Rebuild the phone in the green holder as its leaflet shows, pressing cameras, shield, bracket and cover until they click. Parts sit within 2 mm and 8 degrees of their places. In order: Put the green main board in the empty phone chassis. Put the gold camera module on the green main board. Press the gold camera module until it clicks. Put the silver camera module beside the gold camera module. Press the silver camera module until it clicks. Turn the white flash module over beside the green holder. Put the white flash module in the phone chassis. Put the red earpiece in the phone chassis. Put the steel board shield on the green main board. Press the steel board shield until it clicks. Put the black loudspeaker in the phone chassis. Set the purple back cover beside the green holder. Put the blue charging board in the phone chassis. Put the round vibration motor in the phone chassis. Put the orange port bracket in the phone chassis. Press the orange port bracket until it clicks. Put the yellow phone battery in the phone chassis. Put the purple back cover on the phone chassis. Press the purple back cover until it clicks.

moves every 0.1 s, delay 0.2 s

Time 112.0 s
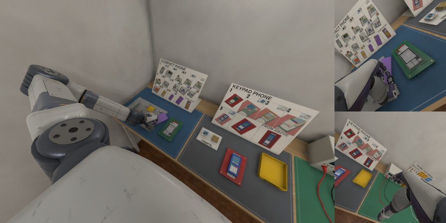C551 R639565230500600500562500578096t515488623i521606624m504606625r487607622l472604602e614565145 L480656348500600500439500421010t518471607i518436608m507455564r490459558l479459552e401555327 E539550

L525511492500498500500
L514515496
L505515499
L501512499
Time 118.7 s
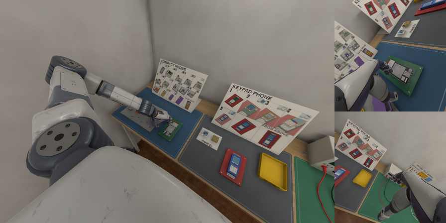C551 R639565230500600500562500578096t515488623i521606624m504606625r487607622l472604602e614565144 L494655350496600496408495461056t515489624i524418625m506417625r490460566l478461559e412551336 E539550

L497500506499513501500
L497500506499513501500i500499500e502502501
L497500506500515501500e499506500
Re500501500 L498501506500516501500e497511498
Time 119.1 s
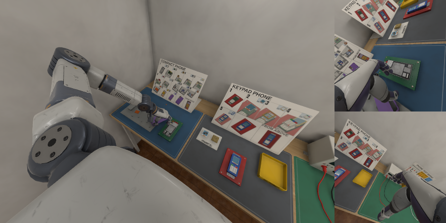C551 R639565230500600500562500578096t515488623i521606624m504606625r487607622l472604602e614565144 L493655353493600495403493479054t515487624i524419625m506418625r490460566l478461559e416547339 E539550

L498500507499517502500e498513498
L497500507499517502500e500512499
L497500509500521502500e503511501
L495500513500530503500e510511505
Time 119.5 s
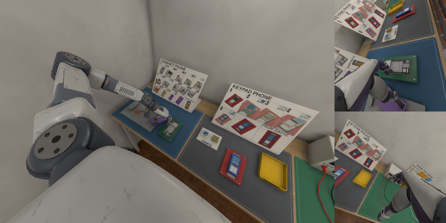C551 R639565230500600500562500578096t515488623i521606624m504606625r487607622l472604602e614565145 L492655356490599497400490501055t515488624i524419625m506418625r490460566l478461559e416551339 E539550

L494500515500536503500e519510510
L494500516500536503500e522506511
L495500514501534503500e523504511
L495500512501530503500e522502510
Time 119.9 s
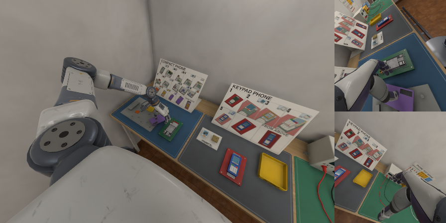C551 R639565230500600500562500578096t515488623i521606624m504606625r487607622l472604602e614565145 L490655361486599501410487541055t515488624i524418625m506418625r490460566l478461559e420555341 E539550

L495501511501525503500
L495504509501520502500
L496506507501514501500
L497508505501507501500
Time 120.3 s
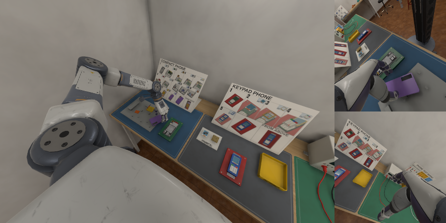C551 R639565230500600500562500578096t515488623i521606624m504606625r487607622l472604602e614565145 L487655366484598509437483575055t515488624i524418625m506418625r490460566l478461559e429557345 E539550

L499508502
hold
L500501500
hold
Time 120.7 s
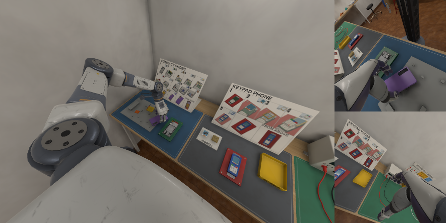C551 R639565230500600500562500578096t515488623i521606624m504606625r487607622l472604602e614565145 L486658368485598512447481583055t515488624i524418625m506418625r490460566l478461559e432559346 E539550

hold
L499503501
L499506501
L499508501500501500500
L499508501
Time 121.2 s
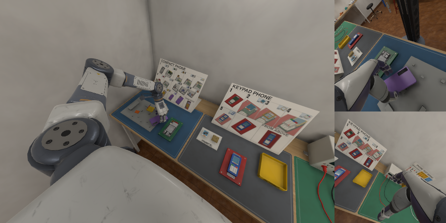C551 R639565230500600500562500578096t515488623i521606624m504606625r487607622l472604602e614565145 L486658369485598512447481583055t515488624i524418625m506418625r490460566l478461559e432559346 E539550

L499506500
L500504500
hold
hold
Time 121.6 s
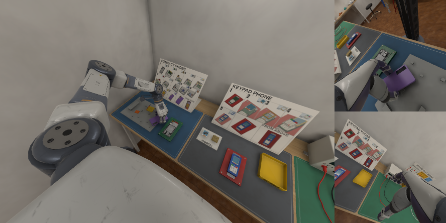C551 R639565230500600500562500578096t515488623i521606624m504606625r487607622l472604602e614565145 L486662369485598512448481583055t515488624i524418625m506418625r490460566l478461559e434561346 E539550

L499501500
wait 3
Lt500495500
hold
Lt500499500
Lt500495500i500504500m500504500r500500499
Lt501494500r500500497l501499498
Lt501493500i500505500
Lt501492499m500504499r500500497l501500497
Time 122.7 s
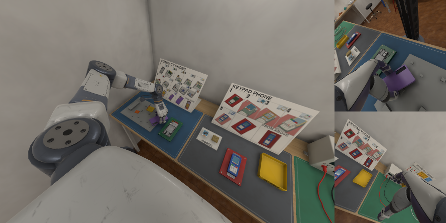C551 R639565230500600500562500578096t515488623i521606624m504606625r487607622l472604602e614565145 L486662369485598513448481583052t515486624i524419625m506419625r490460565l478461559e434561346 E539550

Lr500499498l500499498
Lm500504499r500499498
Lt500492499i499505499m500504499r500499498l500499499
Lt500492499m500505499l500500499
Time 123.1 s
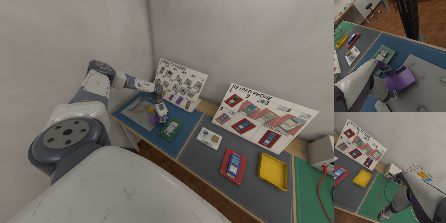C551 R639565230500600500562500578096t515488623i521606624m504606625r487607622l472604602e614565145 L486662369485598513448481583047t515483624i524421626m506421625r490459562l479460556e434561346 E539550

L500498501t500495500i500503500m500503500
L500491501500499500500
L504487502500493499500t501494500i500502500m500504500r500500499l500500499
L511487502500483499500t501493499i500503499m500505499r500499498e493492498
L517491502499472498500t501491499l500499498e495494499
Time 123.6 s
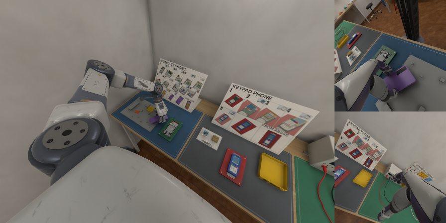C551 R639565230500600500562500578096t515488623i521606624m504606625r487607622l472604602e614565144 L486659369484598512446481582043t515481624i524424625m506421625r490459560l478460555e433560346 E539550

L522496503499465498500t501490498i499504499m500506498r500499498e496496499
L524499504499461498500t501489498r500499498e493497497
L524500504500460497500t501488498i499505500m500507499l501499499e494496498
L523500503501460497500r500499498l500499499e495494499
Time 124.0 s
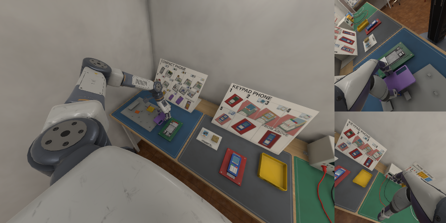C551 R639565230500600500562500578096t515488623i521606624m504606625r487607622l472604602e614565145 L493657370483598504416483552043t515481624i524424625m506422625r490458558l478459553e431558345 E539550

L522500503501461498500e498494500
L520499503501466498500
L516499502501473498500
L512500501501480499500
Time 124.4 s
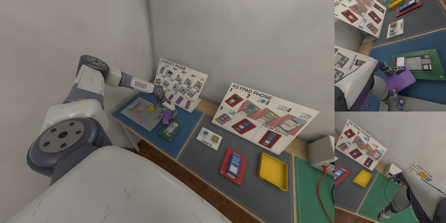C551 R639565230500600500562500578096t515488623i521606624m504606625r487607622l472604602e614565145 L503656371486599496401486498043t515481624i523424625m507422626r490457556l478458552e429556345 E539550

L510501501501482499500
L510500501501483499500e513489505
Re500501501 L510500501500482499500e505500502
L511500500500481499500e496512498
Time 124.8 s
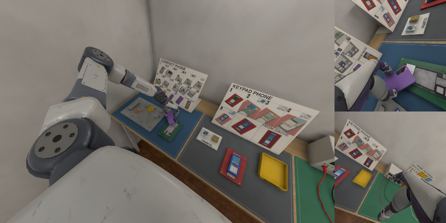C551 R639565230500600500562500578096t515488623i521606624m504606625r487607622l472604602e614565145 L508656372490599493406488469043t515481624i523424625m507422626r490457556l478458552e434550347 E539550

L511500502501481499500e491522496
L511500502501480499500e490524495
L513500503502476500500e497526496
L518500503502468500500
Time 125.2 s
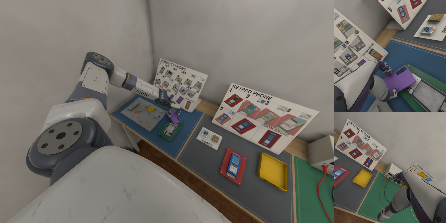C551 R639565230500600500562500578096t515488623i521606624m504606625r487607622l472604602e614565145 L513657372493599491418489444043t515481624i523424625m507422626r490457556l478458552e434554347 E539550

L522500503503462499500
L525499503503459499500
L526500502503459499500
L525500502503459500500e546517504
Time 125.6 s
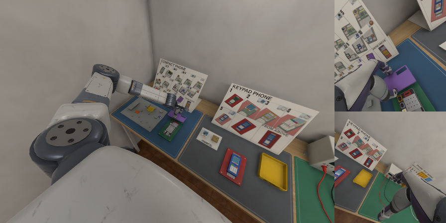C551 R639565230500600500562500578096t515488623i521606624m504606625r487607622l472604602e614565145 L521657373498600492453492412043t515481624i523424625m507422626r490457556l478458552e437564346 E539550

L524501502503459501500e552515502
L524500502502459502500e554516498
L524500502502460502500e555517494
L523501502502462502500e555514491
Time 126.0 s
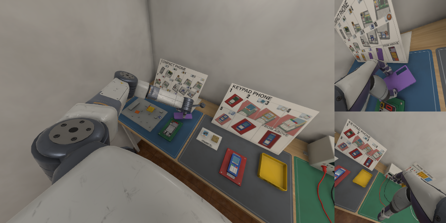C551 R639565230500600500562500578096t515488623i521606624m504606625r487607622l472604602e614565145 L532657374502600496511496401043t515481624i523424625m507422626r490457556l478458552e454572347 E539550

L522501501501465502500e553511488
L519500501501470502500
L516502501501475502500
L512508501501481501500
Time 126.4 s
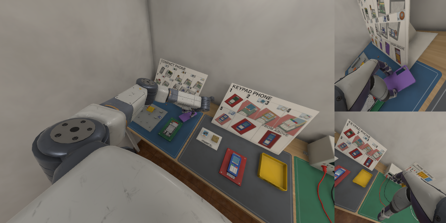C551 R639565230500600500562500578096t515488623i521606624m504606625r487607622l472604602e614565145 L541657375501600499561498421043t514481624i523425625m507422626r490457556l478458552e477579344 E539550

L508512501500487501500
L503512501t501488498i500507499m500508498l501500499
L501508500t500492499i500506499m500506499
Lt499503502i501503501m500503501r500503510l501503508
